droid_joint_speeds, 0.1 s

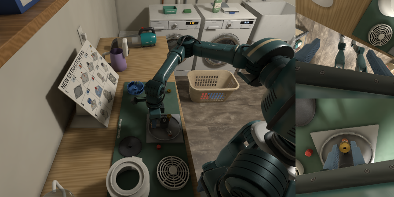R joints 80 54 -91 101 -98 82 56, 462 -263 54, 1 1 -100, -16 -99 -1, 28. L joints 115 41 -99 100 -70 94 -122, 449 172 261, 0 0 -100, 0 -100 0, 110. Torso joints 465. Base. Camera 605 225 709, -17 -69 -70, -97 25 -2

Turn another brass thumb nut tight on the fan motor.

[0.11, -0.01, -0.16, -0.03, 0.08, -0.07, -2.22, 0.74, -0.01, 0.00, 0.00, 0.01, -0.01, -0.01, 0.00, 0.00, 0.004, 0.000, 0.000, 0.00]
